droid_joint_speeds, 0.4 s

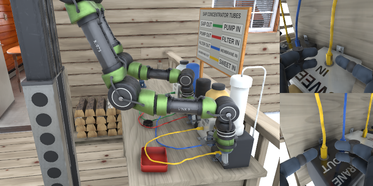R joints 17 16 73 -2 -82 -108, 569 -286 83, 7 59 -80, -9 81 58, 30, tips 0 -24 130, 12 23 130, -12 23 130. L joints -26 19 69 -7 -82 -64, 567 -72 84, 11 -59 -80, 9 81 -58, 31, tips 0 24 130, 12 -23 131, -12 -23 131. Torso joints 756. Base. Camera 188 -975 621, 11 93 -36, 99 -13 -2

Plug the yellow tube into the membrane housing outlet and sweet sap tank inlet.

[0.09, -0.52, 1.04, 0.08, -0.32, -0.07, 0.76, 0.000, 0.000, 0.000, 0.000, 0.000, 0.000, 0.000, 0.000, 0.000, -0.25, -0.44, 0.97, -0.14, -0.36, 0.17, 0.76, 0.000, 0.000, 0.000, 0.000, 0.000, 0.000, 0.000, 0.000, 0.000, 0.000, 0.000, 0.000, 0.000]
